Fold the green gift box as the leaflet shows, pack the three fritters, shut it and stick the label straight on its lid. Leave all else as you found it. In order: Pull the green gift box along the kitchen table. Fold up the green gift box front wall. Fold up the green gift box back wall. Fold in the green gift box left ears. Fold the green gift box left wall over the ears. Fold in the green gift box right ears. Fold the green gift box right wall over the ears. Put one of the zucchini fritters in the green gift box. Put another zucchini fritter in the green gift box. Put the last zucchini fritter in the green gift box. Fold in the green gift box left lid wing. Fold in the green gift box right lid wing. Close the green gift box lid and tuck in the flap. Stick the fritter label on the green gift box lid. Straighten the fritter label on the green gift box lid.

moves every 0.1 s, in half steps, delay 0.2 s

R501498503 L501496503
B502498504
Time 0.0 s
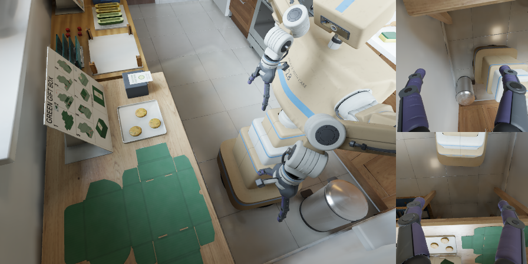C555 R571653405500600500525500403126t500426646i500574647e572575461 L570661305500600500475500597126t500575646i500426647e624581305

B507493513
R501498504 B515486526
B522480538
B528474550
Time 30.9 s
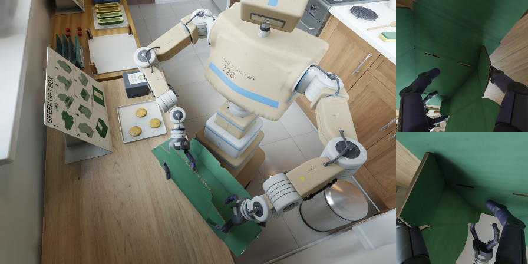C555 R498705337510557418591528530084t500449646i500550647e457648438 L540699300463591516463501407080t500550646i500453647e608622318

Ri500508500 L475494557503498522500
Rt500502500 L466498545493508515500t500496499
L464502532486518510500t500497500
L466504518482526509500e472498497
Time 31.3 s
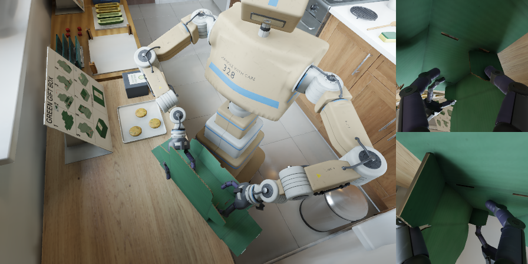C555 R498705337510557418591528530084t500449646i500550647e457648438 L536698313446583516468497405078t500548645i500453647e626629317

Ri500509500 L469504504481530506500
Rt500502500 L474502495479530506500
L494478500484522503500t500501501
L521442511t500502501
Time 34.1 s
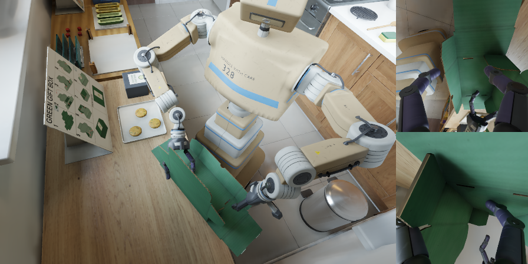C555 R498705337510557418591528531085t500449646i500550647e457648438 L559686309485597517424499435077t500547646i500454647e615606320

L499564497t500500499i500498500
L490554492
L475522481503500503500t500503500
L461488472508500509500
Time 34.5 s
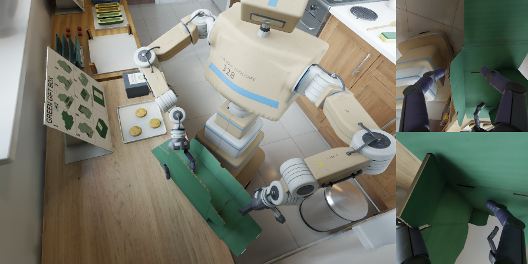C555 R498705337510557418591528530085t500449646i500551647e457648438 L563699308485597518424500435064t500541646i500461646e621612318

L454474474512498515500
L449472481514498522500
Rt500501500 L446472497514496526500
Ri500510499 L447476512515496524500
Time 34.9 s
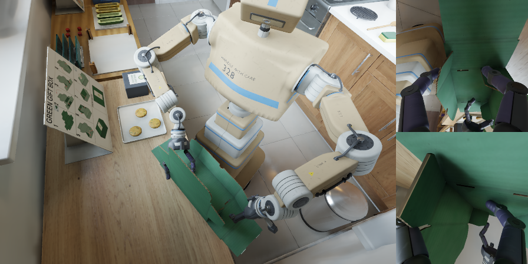C555 R498705337510557418591528530085t500449646i500550647e457648438 L554697303477594525425499434071t500543646i500456647e613614318

L451484528515500513500i500502500
L455492540515504501500
L462500550513508492500i500503500
L475508557512510489500
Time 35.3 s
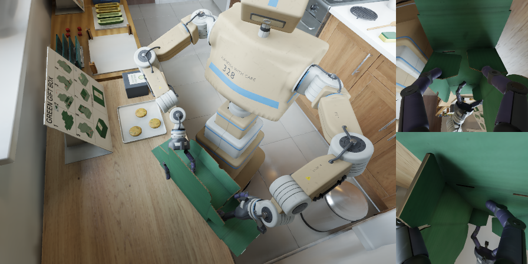C555 R498705337510557418591528530085t500449646i500550646e457648438 L542693306465587535425497434071t500543646i500456647e609617319

L490512554507506492500
L502504545504502495500
L502466524i500499500
L503432503497500501500
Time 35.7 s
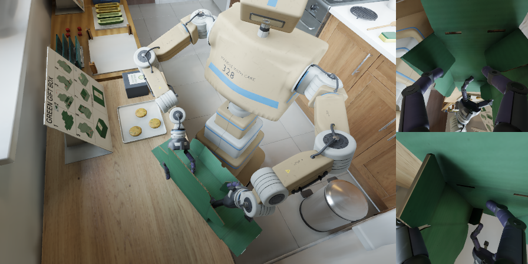C555 R498705337510556418591528530086t500449646i500551646e458648438 L538695318473586543422506438068t500543646i500459647e601618321

Rt500502501 L516440495488496504500
L534468493479494506500i500499500
L546486490474492508500i500499500
L550494489471490511500
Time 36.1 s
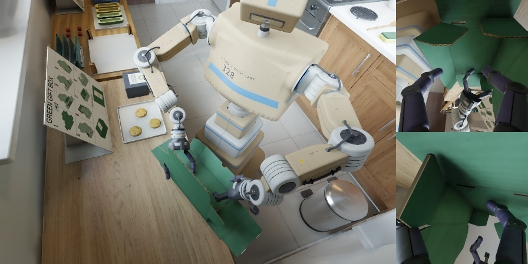C555 R498705337510556418591528530086t500449646i500551646e458648438 L540685318471588537423501436069t500543646i500458647e607612320

L552498490468490513500
Ri500509500 L550500489469490511500
Rt500503500 L550500489469490511500
L550500489469492511500
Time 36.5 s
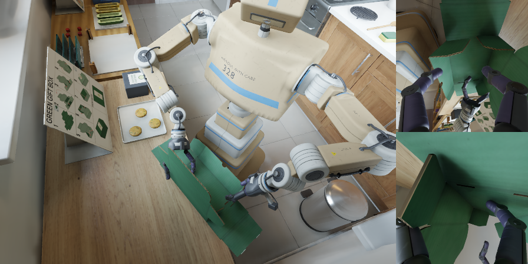C555 R498705337510556418591528530086t500449646i500551646e458648438 L551684315461591513429480433069t500543646i500458647e628613319

L552502490469490511500
L547502493472490509500
L528500497484494505500
L509498499494498500500
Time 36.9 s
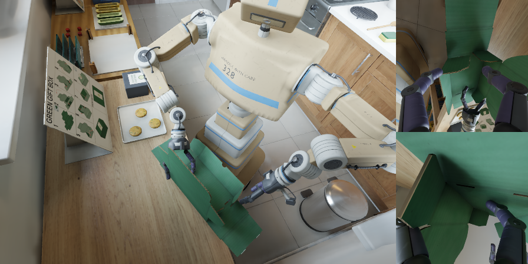C555 R498705337510557418591528530085t500449646i500551646e458648438 L562685311453588489437458435069t500543646i500457647e646616322

hold
L499498502
Rt500501500
L515520499492500504500
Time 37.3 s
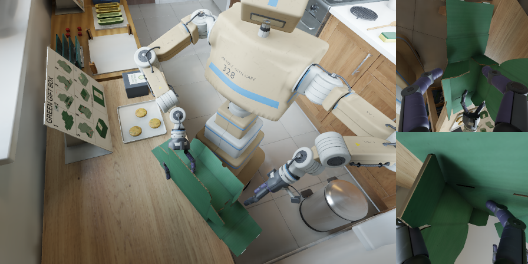C555 R498705337510557418591528530085t500449646i500551646e458648438 L564685310453587483438454436069t500543646i500457647e650618324

L536550493480498508500
L550568489471496511500
L550570489471496511500
L550568489471496511500
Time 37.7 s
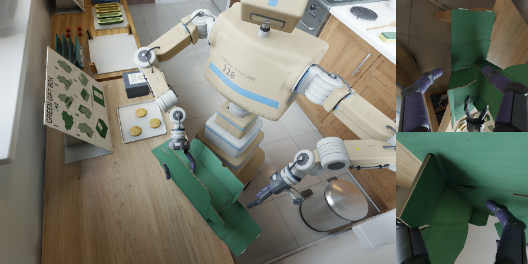C555 R498705337510557418591528530085t500449646i500550646e458648438 L569692309450583475441446440069t500544646i500457647e655622326

L550570489471496511500
L546570488473496510500
Ri500510500 L538570487478496508500
L527570490485498506500
